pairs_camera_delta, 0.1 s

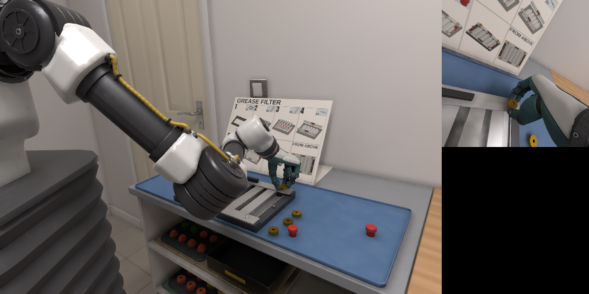R 190 115 864, 10 94 32, 86 -24 44, 17, tips 15 30 124, 25 62 125, 7 63 125, -10 40 60, -21 40 54. Base. Camera 1284, -7 -95 -30

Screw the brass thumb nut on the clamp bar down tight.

position x=+0 y=-1 z=+1 rotation rx=+0.7 ry=+5.6 rz=+1.6 grip=-15 thumb thumb_x=+2 thumb_y=+23 thumb_z=-8 index index_x=-3 index_y=-12 index_z=-4 middle middle_x=+0 middle_y=-11 middle_z=-4 ring ring_x=+0 ring_y=+0 ring_z=-3 little little_x=+0 little_y=+0 little_z=-2 | base forward=+0 left=+0 turn_left=+0.0
